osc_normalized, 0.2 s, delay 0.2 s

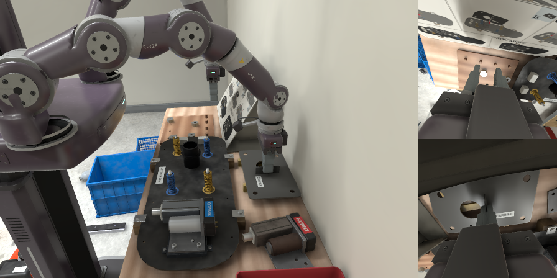R 561 -16 19, 0 0 -100, 1 -100 0, 3. L 418 365 106, 0 -1 -100, 0 -100 1, 34. Base. Camera 400 -698 497, -1 88 -48, 100 -2 -5

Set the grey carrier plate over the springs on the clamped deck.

[-0.089, 0.007, 0.266, 0.000, 0.000, 0.000, 1.00, 0.000, 0.000, 0.000, 0.000, 0.000, 0.000, 0.27, 0.000, 0.000, 0.000]
